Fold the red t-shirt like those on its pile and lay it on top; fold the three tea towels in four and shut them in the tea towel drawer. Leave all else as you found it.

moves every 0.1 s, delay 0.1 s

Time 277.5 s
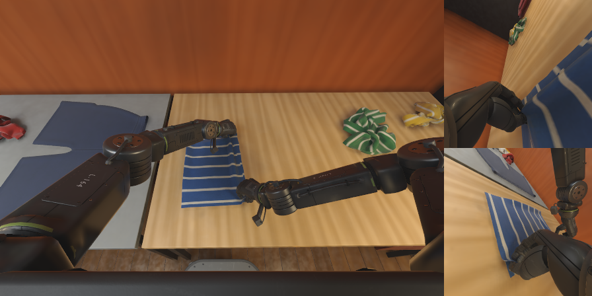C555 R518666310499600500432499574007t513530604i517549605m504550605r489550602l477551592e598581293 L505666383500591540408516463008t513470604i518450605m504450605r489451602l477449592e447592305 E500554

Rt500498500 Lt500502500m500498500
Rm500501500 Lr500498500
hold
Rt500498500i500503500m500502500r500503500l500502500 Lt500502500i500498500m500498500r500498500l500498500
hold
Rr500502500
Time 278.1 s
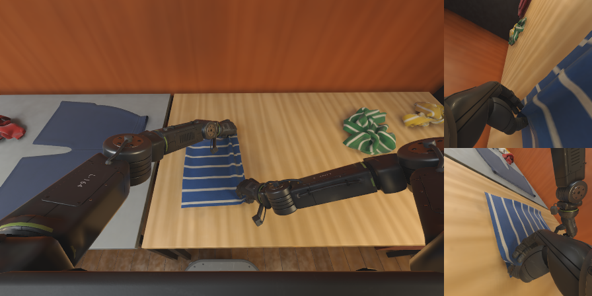C555 R518666310499600500432499574014t512526605i518552605m503553605r489553602l477555592e598581293 L505666383500591540408516463014t513474604i517447605m503447605r489447602l477445592e447592305 E500554

hold
Rt500498500i500502500m500503500r500502500l500503500 Lt500503500i500497500m500498500r500497500l500497500
hold
Lr500498500
hold
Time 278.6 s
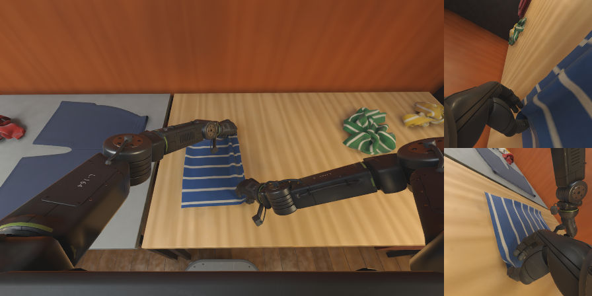C555 R518666310499600500432499574021t512523605i518556605m503557605r489557602l477559592e598581293 L505666383500591540408516463022t512478604i517443605m503444605r489443602l477441592e447592305 E500554

hold
R500499499 L500498498
R501498499 L501497498m500499500
R501497499 L501495498
R502496499t500499500i500501500 L502493498t500501500i500499500r500499500
R504494499 L502491498
R505491499r500501500 L503488498t500501500m500499500r500499500l500499500
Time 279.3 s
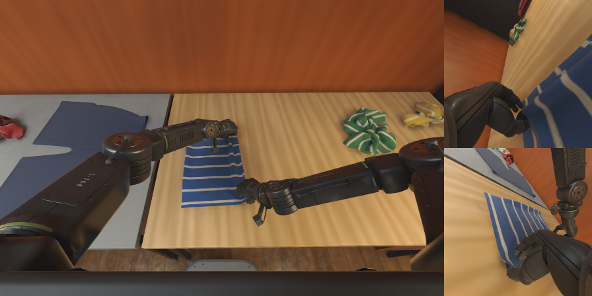C555 R518665310499600500432499574022t512522605i518557605m503557605r489557602l477559592e598580292 L506665383500591540408516463023t512478604i517443605m503443605r489443602l477441592e447591305 E500554

R506488499 L502486498
R507485499t501499500i500501500m500501500r500501500l500501500 L501483497t500502500i500499500m500498500r500499500l500498500
R509483500500500499500 L500480497499499499500m500499500r500499500
R510480502500499499500t500498500i500502500m500502500r500502500l500502500 L498476495497497498500t500502500i500498500m500498500r500498500l500498500
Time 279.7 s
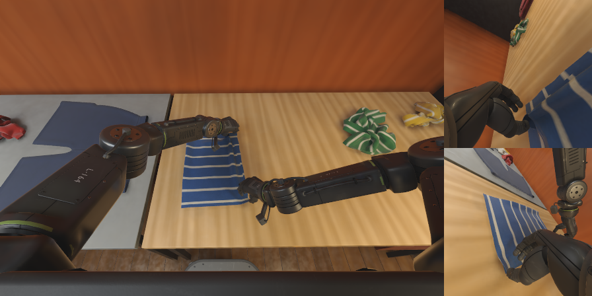C555 R520662310499600500432499574023t512522605i518557605m503557605r489558602l477559592e600578291 L507662383500591541408516463025t512479604i517442605m503442605r489442602l477440592e446587307 E500554

R511476506500497499500t500498500e513480494 L494475491494495498500m500499500e488463512
R512472511500496500500t500497500i500502500m500502500r500502500l500503500 L489472486493493498500t500502500i500498500m500498500r500498500l500498500
R512469517500495500500t500498500 L484469481492492497500
R512466522500495500500t500498500i500502500m500502500r500502500l500502500 L480465479493491497500t501502500i500498500m500498500r500498500l500498500
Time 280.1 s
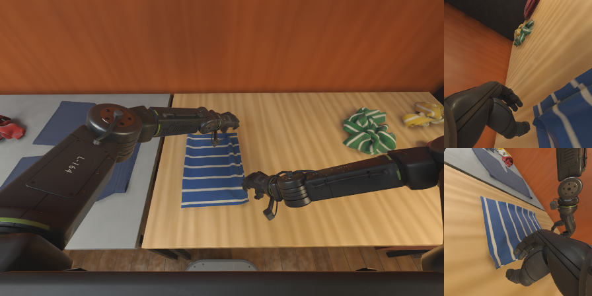C555 R524655312500600500431500572027t513519605i518559605m503559605r489560602l477561592e604572289 L505654382500593536410516459028t512481604i518440605m503440605r489440602l477438592e442577311 E500554

R513463527500495499500m500502500e509467496 L477462477493491497500
R513461530500495499500t500498500i500502500m500503500r500503500l500502500e509470494 L475462476493491497500t500502500i500498500m500498500r500498500l500498500
R513460533500495500500t500498500m500502500e509473493 L474461475493491497500m500499500
R512460533501494500500t500497500i500502500m500502500r500502500l500502500 L475462475493492497500t500502500i500498500m500498500r500498500l500498500
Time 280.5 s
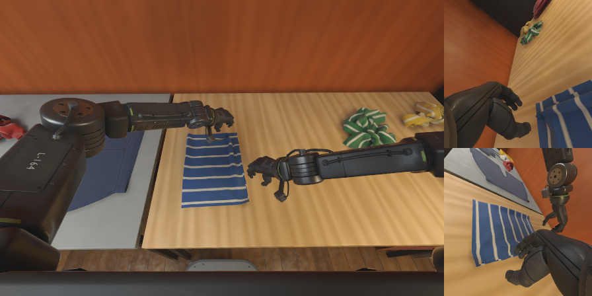C555 R529644320501600500427500568031t512517605i518562605m503562605r489562602l477563592e608561288 L499644375499596529415515449032t513483604i518438605m503438605r489437602l477436592e426572309 E500554

R511461533501494500500t500498500e502476497 L475463476492493497500i500499500m500499500
R510461534502494500500l500501500e501477498 L476463479493494498500i500499500
R509462533502493500500e501483498 L477463480493496499500t500501500
R508462534503492500500i500501500r500501500l500501500e499482500 L478463482494498499500
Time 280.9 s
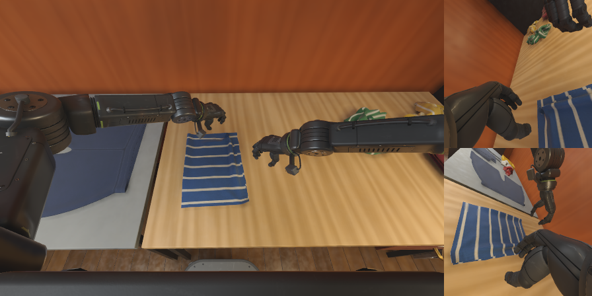C555 R533631331501600501422500563036t512515605i518563605m503564605r489564602l476565592e610553286 L491631368500598522421513441036t513485604i518436605m503436605r489436602l477434592e413566306 E500554

R508463535504492500500 L477463483495500500500
R507463537504492499500t500499500m500501500 L478464484495500500500m500499500
R506464537504492499500 L478465484495501500500
R505466535504492500500 L480468486495501500500
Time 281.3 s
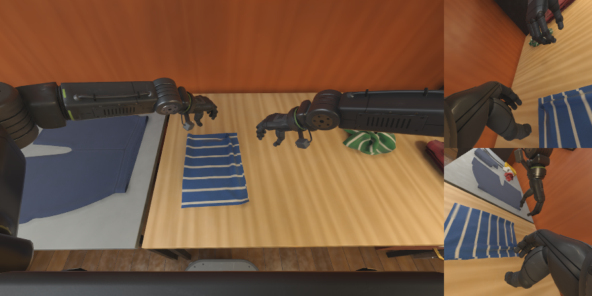C555 R536620343501600504417498556036t512515605i518564605m503564605r489565602l476566592e609548286 L484620362500599517422511439036t513485604i518436605m503436605r489436602l477434592e405558302 E500554

R504469532504493500500 L482471487e484480488
R503474527503494500500 L485475489496500500500t500501500i500499500r500499500l500499500
R503479522503495500500 L488479491
R502484517 L491484494
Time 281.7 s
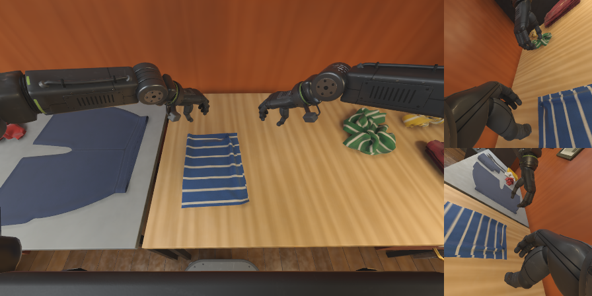C555 R537610354501600508413497549037t512514604i518564605m503565605r489565602l476566592e607546289 L478611358500599513421508439037t513485604i518436605m503435605r489435602l477434592e399552298 E500554

R502489511502498500500 L493488496
R501493507 L496493497499500500500
hold
L499498498
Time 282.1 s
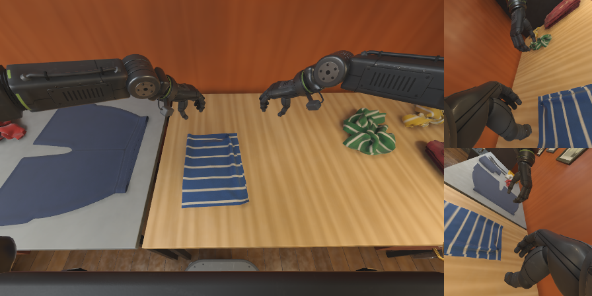C555 R538607359500599510412496546037t512514604i518564605m503565605r489565602l476566592e606547290 L476607357501599511422507438038t512486604i518435605m503435605r489435602l477433592e397549296 E500554

hold
hold
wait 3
R498499498 L499500499
hold
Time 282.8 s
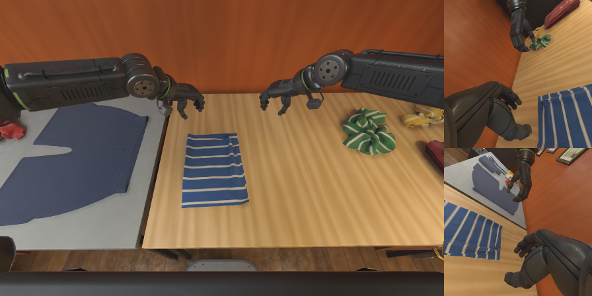C555 R538606359500599510411495546037t512514604i518564605m503565605r489565602l476566592e606547290 L475606357501599510422507438038t512486604i518435605m503435605r489435602l477433592e397549296 E500554

hold
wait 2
R500500499
R500503499e497503502 L500503498e501504501
R500510499e497510502 L500510498e501511501
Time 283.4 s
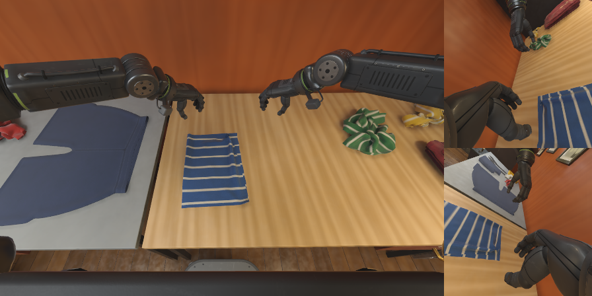C555 R538606359500599510411495546037t512514604i518564605m503565605r489565602l476566592e606547290 L475606357501599510422507438038t512486604i518435605m503435605r489435602l477433592e397549296 E500554

R500519499e498520502 L500519499e501520501
R500527499e498526502 L500527499e502526502
R500533499e498531503 L500532499e502531502
R500532499e498531502 L500532499e501530501
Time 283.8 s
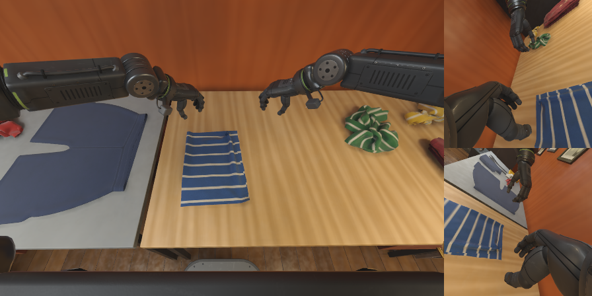C555 R538606359500599510411496546037t512514604i518564605m503565605r489565602l476566592e605546290 L475607357501599510422507438038t512486604i518435605m503435605r489435602l477433592e397549296 E500554

R500530499e498531502 L500530499e501531501
R499529498e498531502 L499530499e501531501
R499529498e498531502 L500529499e501531501
R499529499e499531502 L500529499e502531501
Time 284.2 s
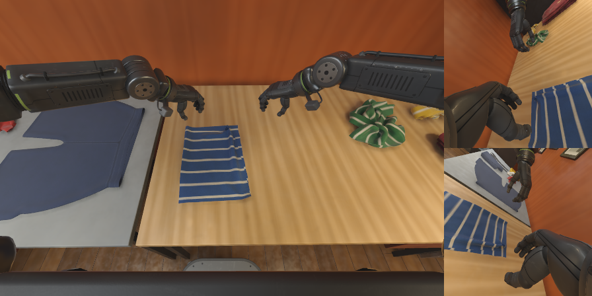C555 R538607359500599510411496546037t512514604i518564605m503565605r489565602l476566592e605546291 L475608357501599510422507438038t512486604i518435605m503435605r489435602l477433592e397549296 E500554

R500527499e499529502 L500527499e502529501
R500526499e499528502 L500526498e501528500
R500522499e499526501 L500522498e501525500
R500515498e499521501 L500515498e501520500
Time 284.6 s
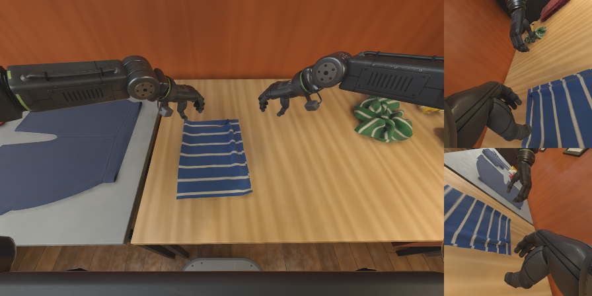C555 R537608359500599510411496546037t512514604i518564605m503565605r489565602l476566592e605546291 L475608357501599510422507438038t512486604i518435605m503435605r489435602l477433592e397550296 E500554

hold
L500502499
R500500499
hold
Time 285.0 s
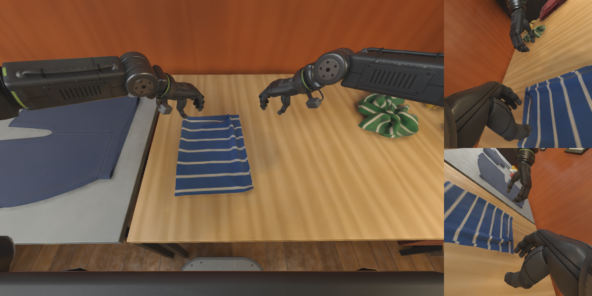C555 R538605359500599510411495546037t512514604i518564605m503565605r489565602l476566592e605545290 L475606357501599510422507438038t512486604i518435605m503435605r489435602l477433592e397549296 E500554

hold
B500498500
B500494500
B501487500
B501479500
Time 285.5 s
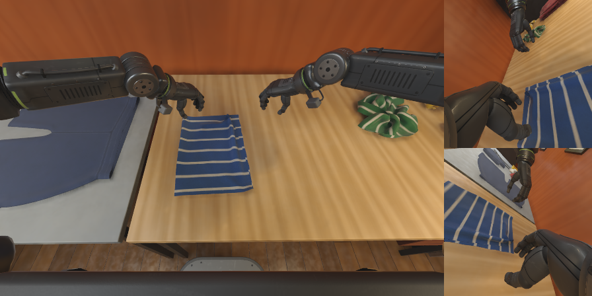C555 R538605359501599510411496546037t512514604i518564605m503565605r489565602l476566592e606546290 L475606357501599510422507438038t512486604i518435605m503435605r489435602l477433592e397549296 E500554

B501471500
B501465500
B502459501
B502454501
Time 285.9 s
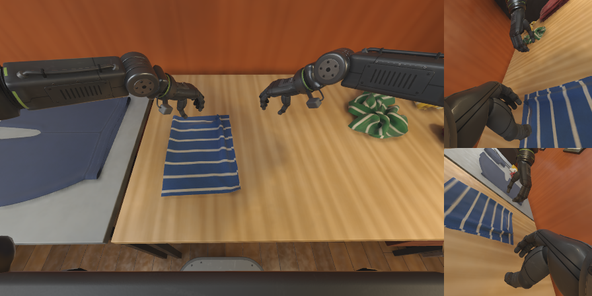C555 R538606359501599510411496546037t512514604i518564605m503565605r489565602l476566592e606546290 L475606357501599510422507438038t512486604i518435605m503435605r489435602l477433592e397549296 E500554

B502449501
B502444500
B502440500
B502436500
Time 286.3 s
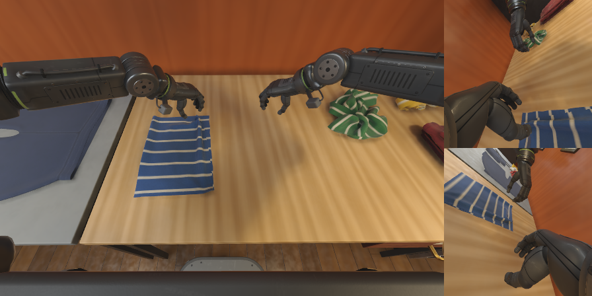C555 R538605359501599510411496546037t512514604i518564605m503565605r489565602l476566592e606546290 L475606357501599510422507438038t512486604i518435605m503435605r489435602l477433592e397549296 E500554

B503433501
B503432501
B503431501
B502430500
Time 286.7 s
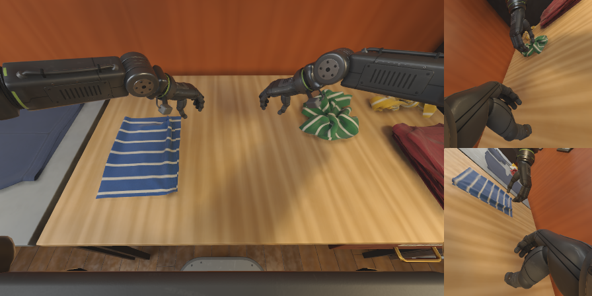C555 R538606359500599510411495546037t512514604i518564605m503565605r489565602l476566592e605546290 L475606357501599510422507438038t512486604i518435605m503435605r489435602l477433592e397549296 E500554

B502430500
B503431500
B503433501
B503436501
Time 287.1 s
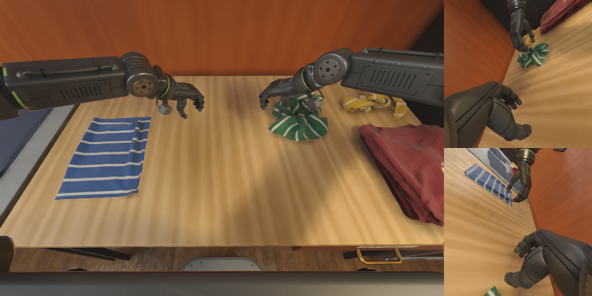C555 R538605360500599511411495546037t512514604i518564605m503565605r489565602l476566592e605546291 L475606357500599510422507438038t512486604i518435605m503435605r489435602l477433592e397549296 E500554

B502439501
B502442500
B502447500
B502452500
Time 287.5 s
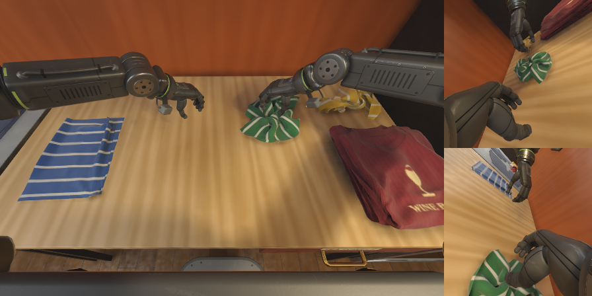C555 R537606359500599510411495546037t512514604i518564605m503565605r489565602l476566592e605546290 L475606357500599510422507438038t512486604i518435605m503435605r489435602l477433592e396549296 E500554

B502458501
B501464501
B501471500
B501477500
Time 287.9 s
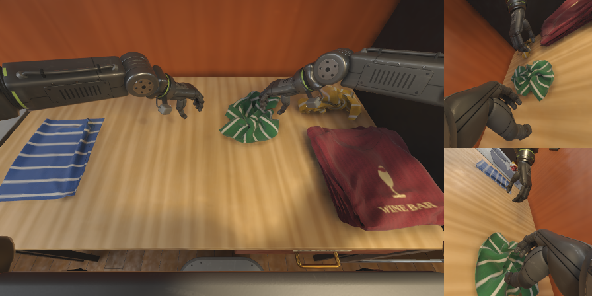C555 R537606359500599510411495546037t512514604i518564605m503565605r489565602l476566592e604546290 L475606357500599510422507438038t512486604i518435605m503435605r489435602l477433592e396549296 E500554

B501484500
B500491500
L498500499
hold
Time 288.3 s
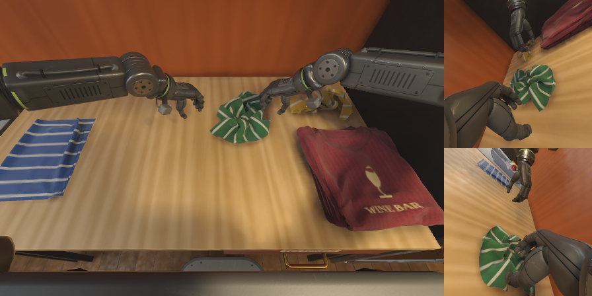C555 R537606359500599510411495546037t512514604i518564605m503565605r489565602l476566592e604546290 L475606357500599510422507438038t512486604i518435605m503435605r489435602l477433592e396549296 E500554

hold
hold
hold
R501499499500501500500
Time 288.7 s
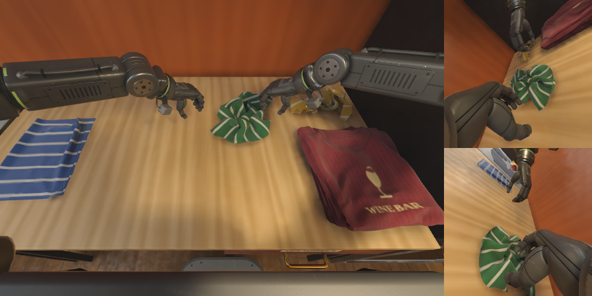C555 R538606359500599510411496546037t512514604i518564605m503565605r489565602l476566592e606546290 L475606357501599510422507438038t512486604i518435605m503435605r489435602l477433592e397549296 E500554

R500499500500502500500 L501499500500501500500
R500499501500504500500 L503499501500503500500
R501500503500507501500 L505500502500504500500i500501500r500501500
R502500504500510501500 L507500504500506500500
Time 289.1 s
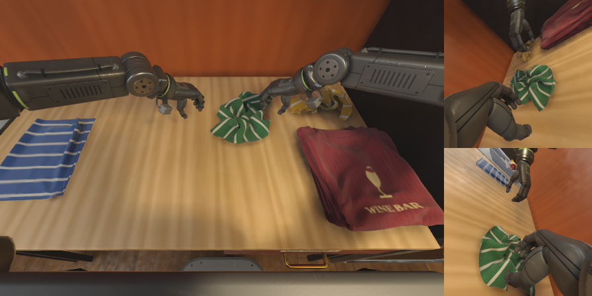C555 R538606360501599510412496548037t512514604i518564605m503565605r489565602l476566592e605545290 L475606357501599510421507439038t512486604i518435605m503435605r489435602l477433592e397549296 E500554

R502500506500512501500 L509501505500507501500t500499500i500501500l500501500
R503501507499515501500 L511502506499509501500m500501500
R503502508499518502500 L512503507499510501500
R504503509499520502500 L513504507499511501500
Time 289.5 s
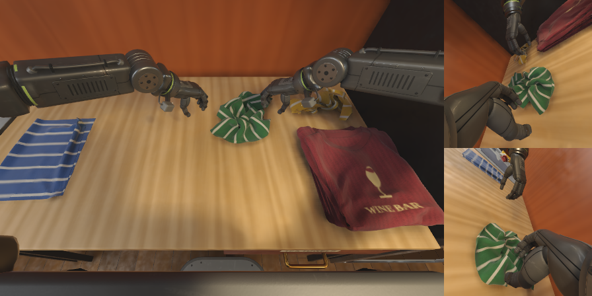C555 R538606362501600510419495558037t512514604i518564605m503565605r489565602l476566592e605544291 L478606359501600510417506445037t512486604i518436605m503436605r489436602l477434592e400550298 E500554

R503504510500521502500 L513504507499512501500t500499500r500501500
R503505510500521501500 L513506507499512501500
R503505510500522501500 L513506507499512501500
R503507509499522502500e493503507 L513508507500513501500t500494500i500503500m500502500l500501500
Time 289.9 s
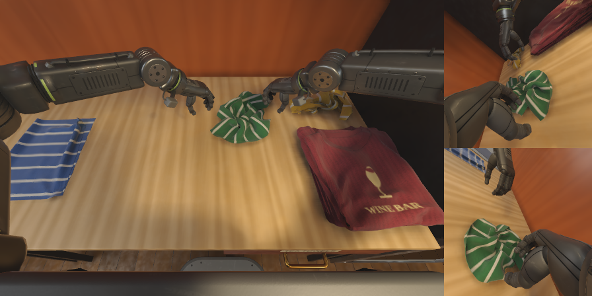C555 R540607365501600508434494575037t512514604i518564605m503565605r489565602l476566592e603541292 L482608361500600508410504456036t513485604i518436605m503436605r489436602l477434592e405552302 E500554

R503507509499522502500t500501500e494507507 L512508507500513500500t500499500i500500501m500501500
R504508509499522502500m500499500e493508508 L512510506499513500500i500501500
R504508509499523502500 L512510505499512501500r500501500l500501500
R503509509500523502500 L511511504499512501500
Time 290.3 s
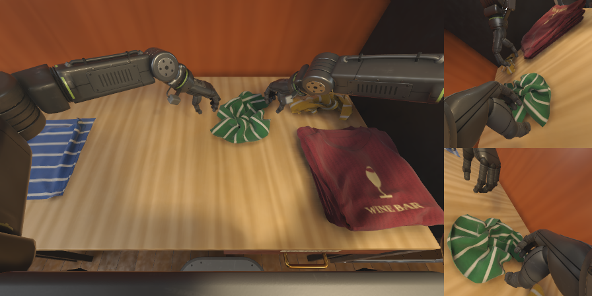C555 R541610368501600507454494589037t512515604i518564605m503564605r489565602l476566592e601542294 L486611364501600507405503470033t513483604i518437606m503437605r489436602l477435592e410556305 E500554

R503510509500522502500i500499500r500499500 L510510504500512501500m500501500
R503511509500522502500 L510511504499513501500
R503511509499522502500i500501500l500499500 L509511504499513501500t500499500r500501500l500501500
R503512508499523501500i500500501 L509513503499514501500i500501500
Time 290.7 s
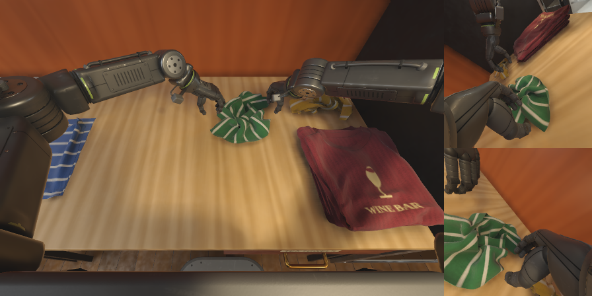C555 R542613371500600506478494597036t512515605i518564605m503564605r489564602l476566592e599545296 L490614366500600506401501483033t512484604i518438605m503438605r489437602l477436592e416561308 E500554

R503513508500523501500i500501500e484508513 L509513502500514501500t500499500i500500501
R502515507500524501500i500499500e483509513 L508515502500515501500i500501500
R502517507500524501500t500501500e482510513 L507515502500515501500
R502518506500522501500i500499500m500499500e483512512 L506516501500514501500m500501500
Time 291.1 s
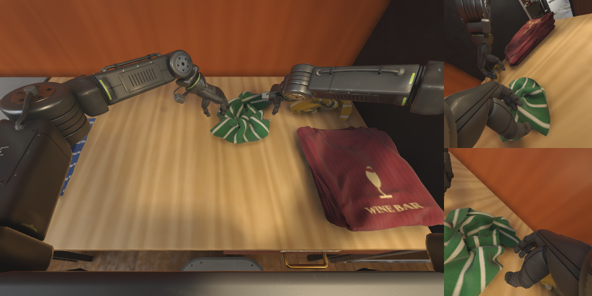C555 R543618374500600505503495600036t512515605i518564605m503564605r489564602l476565592e595548300 L493619367500600505400500499032t513483604i518438606m503438605r489438602l476436592e423565310 E500554

R501517505501519501500i500499500e484513511 L505514501501512500500
R501514504501516500500e486512509 L504512500501510500500
R501512502500513500500t500501500r500499500e487509508 L503510499501508500500
R501508502500509500500t501500500 L501507499500506501500
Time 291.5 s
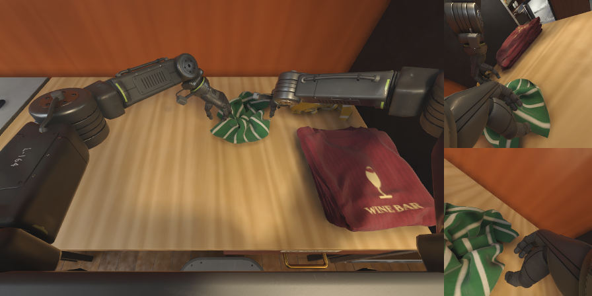C555 R544623376499600505525495597034t512516605i518563605m503563605r489564602l476565592e590551303 L494624368500600505401500513031t513483604i518439605m503439605r489438602l476436592e430568311 E500554

R500506501500506500500t501500500 L501505499
Rt500499500 L500502499500502500500
Rt499500500
hold
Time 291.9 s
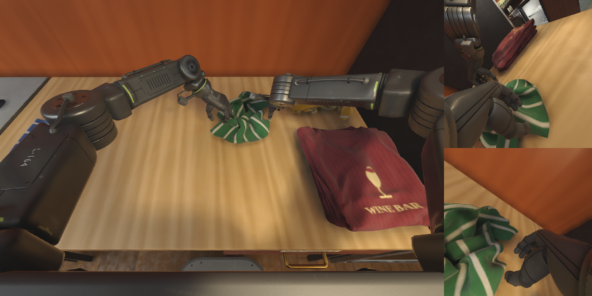C555 R544626377500600505534496594034t513516605i518563605m503563605r489563602l476565592e587553304 L495626368500600505402499518031t513483604i518439605m503439605r489438602l476436592e433570311 E500554

L500499498
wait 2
R499502498t500501500l501499500 L499502498
R499505498i500498500m500498500r500498500 L499505498
R498510497t501508499i500496500l500498500 L499511498
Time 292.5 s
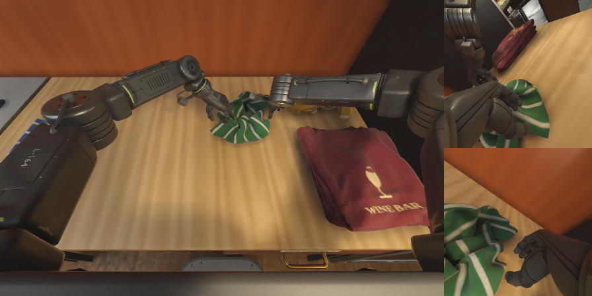C555 R544626377500600505534495594034t512516605i518563605m503563605r489563602l477565592e587553304 L495626368500600505402499519031t513483604i518439605m503439605r489438602l476436592e433570311 E500554

R498514497t500502500i500498500r500498500l500500499 L499515498
R498518496t501507499i500497500m500498500l500498500 L499518498
R498520496t501515496i500492498m500495499r500498500l500497500 L499520497
R498520496t500501500i500499500m500499500 L499520497
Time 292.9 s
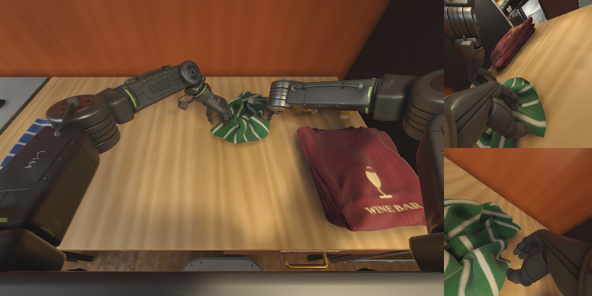C555 R544630377500600505534496594027t513521604i518560605m503561605r489561602l477564592e587556305 L495630368500600505402499518031t513483604i518439605m503439605r489438602l476436592e434572311 E500554

R497519496t500505499i500496499m500498499r500498500 L499519497
R498516496t499491502i500503501m500500501 L499516498
R498512497 L499512498e507503501
R499507498e495503502 Le506500502
